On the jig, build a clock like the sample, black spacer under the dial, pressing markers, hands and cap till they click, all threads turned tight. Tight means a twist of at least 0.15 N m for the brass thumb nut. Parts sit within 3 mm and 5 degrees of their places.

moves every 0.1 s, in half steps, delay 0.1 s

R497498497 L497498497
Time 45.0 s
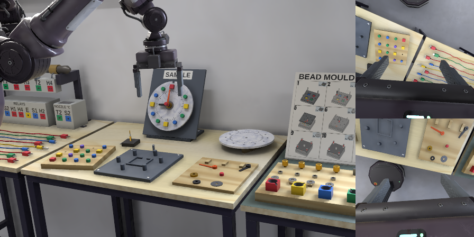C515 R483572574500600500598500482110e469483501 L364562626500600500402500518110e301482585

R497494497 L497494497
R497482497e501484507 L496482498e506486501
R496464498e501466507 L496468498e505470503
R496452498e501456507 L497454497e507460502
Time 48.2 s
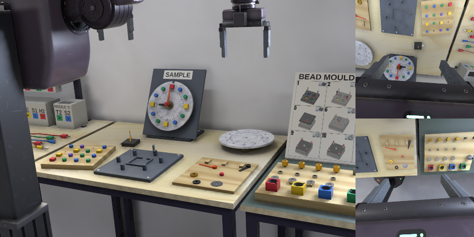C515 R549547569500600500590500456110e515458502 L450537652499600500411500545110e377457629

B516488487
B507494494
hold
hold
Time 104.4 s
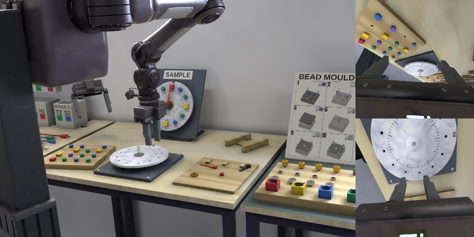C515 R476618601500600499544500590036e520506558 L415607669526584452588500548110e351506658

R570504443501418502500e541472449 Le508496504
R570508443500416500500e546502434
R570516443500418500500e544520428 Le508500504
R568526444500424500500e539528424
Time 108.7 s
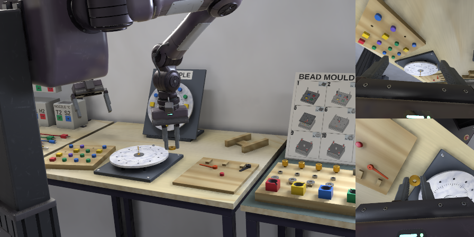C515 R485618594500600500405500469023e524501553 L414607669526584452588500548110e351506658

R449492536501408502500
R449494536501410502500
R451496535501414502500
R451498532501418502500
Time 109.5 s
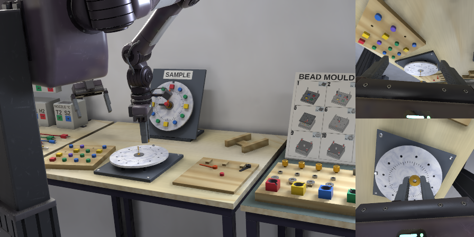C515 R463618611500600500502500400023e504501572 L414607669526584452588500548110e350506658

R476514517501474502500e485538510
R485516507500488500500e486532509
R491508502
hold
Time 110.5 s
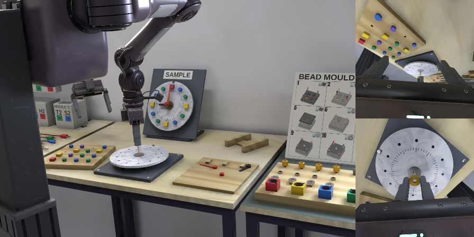C515 R458621614499600500519500402023e502507574 L414607669526584452588500548110e351506658

hold
R500498497
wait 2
R502506499500486500500
R502516499500472500500
R502520499502468499500
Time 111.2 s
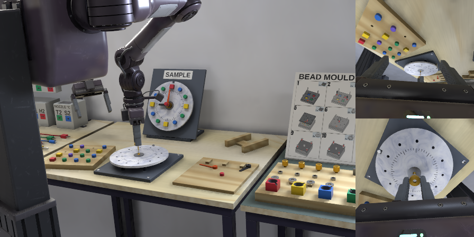C515 R459622615499600499526499403023e501507574 L414607669526584452588500548110e351506658

R500522497502468499500e491520505
R500522497501468502500e499524498
R500520497501468502500e494518502
R500516497500468500500
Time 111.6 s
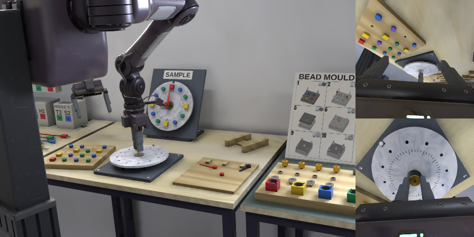C515 R459627615499600500549500413023e500510574 L414607669526584452588500548110e351506658

R499512496500470500500
R500504497502480499500
R500502497
R500502497500500500500
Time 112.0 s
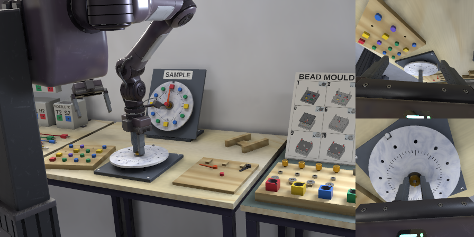C515 R458630615500600500564500423022e498510576 L414607669526584452588500548110e351506658

hold
hold
R500500497500544500500
R500500497502588499500e526552478
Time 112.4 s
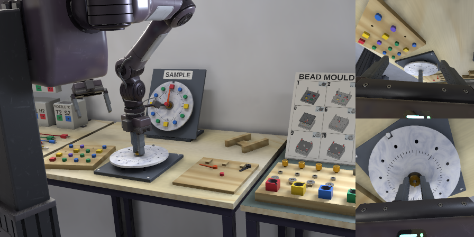C515 R458630615500600499561500421022e499511575 L414607669526584452588500548110e351506658

R502500496502602499500
R502500496500602500500
R500500497500602500500
R500500497502600499500
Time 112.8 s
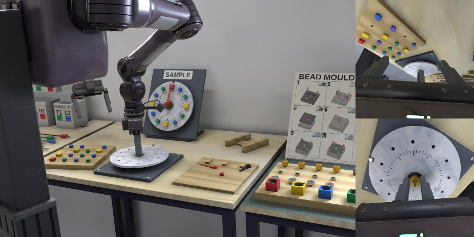C515 R459630615500600500488500401022e503522570 L415607669526584452588500548110e351506658

R500500497502600499500
R500500497500600500500
R500500497500602500500
R500500497502602499500
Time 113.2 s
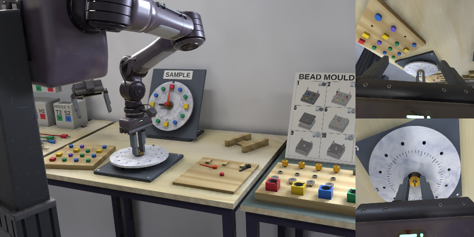C515 R459630615500600499422500437022e505529566 L414607669526584452588500548110e351506658

R500500497502600499500
R500500497500600500500
R500500497500600500500
R500500497502600499500e495516494
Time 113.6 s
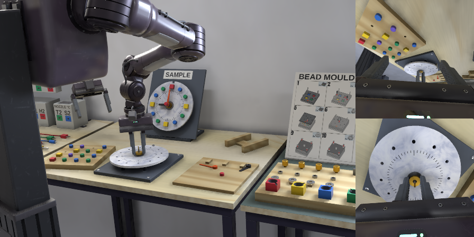C515 R459630615500600500400500509022e505536563 L414607669526584452588500548110e351506658

R500500497502602499500e495498504
R500500497500602500500e497496505
R500500497500600500500e495500504
R500500497499600498500e494498505
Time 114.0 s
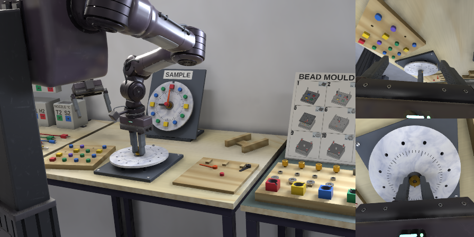C515 R458630615500600500436500577022e505536562 L414607669526584452588500548110e351506658

R500500497499600498500e492500506
R500500497502600499500e495500504
R500500497500602500500e497502503
R500500497500602500500e495500504
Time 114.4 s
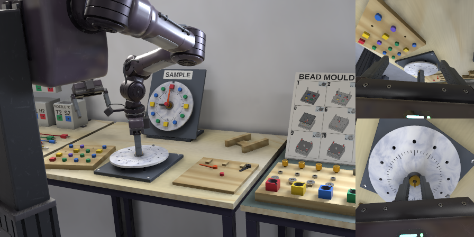C515 R458630615500600500507500600022e505536563 L414607669526584452588500548110e351506658

R500500497499600498500e494498505
R500500497500600500500e494502502
R500500497500602500500e497500503
R500500497500602500500e495500504
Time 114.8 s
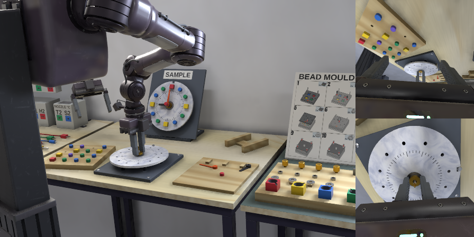C515 R458630615500600500568500573022e505536563 L414607669526584452588500548110e351506658

R500500497500600500500e497500503
R500500497500600500500e497504500
R499500496500602500500e496504501
R499500496500594500513
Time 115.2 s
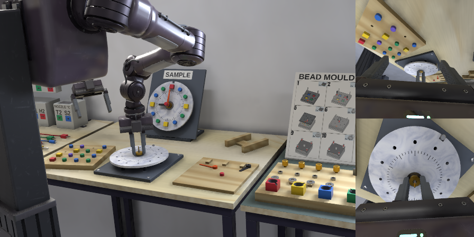C515 R459630615500600500600500495022e505537563 L414607669526584452588500548110e351506658

R500500497500558500500
R500498497
hold
hold
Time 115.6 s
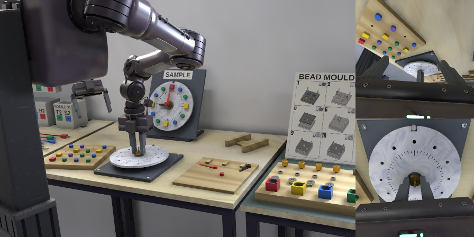C515 R458630615500600500592500460030e504539562 L414607669526584452588500548110e351506658

R500498497
hold
hold
R500498497500458500500
R500498497500414500500e501470517
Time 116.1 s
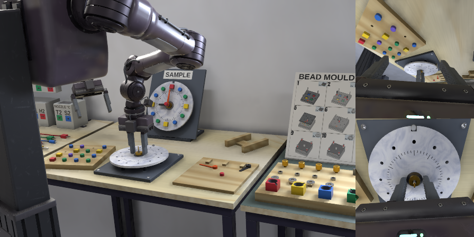C515 R459630615500600500596500473035e505538562 L414607669526584452588500548110e351506658

R499500498500400500500
R499500498500398500500
R499498496500398500500
R499498496500398500500e497464518
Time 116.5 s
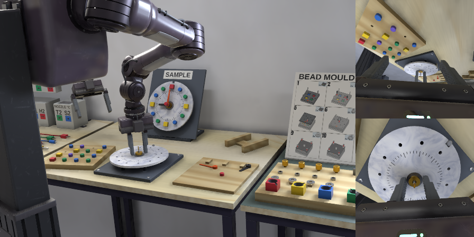C515 R458630615500600500588500548035e505531566 L414607669526584452588500548110e351506658

R500498497500398500500
R500498497500400500500
R499498496498400501500e490464519
R500498497498398501500
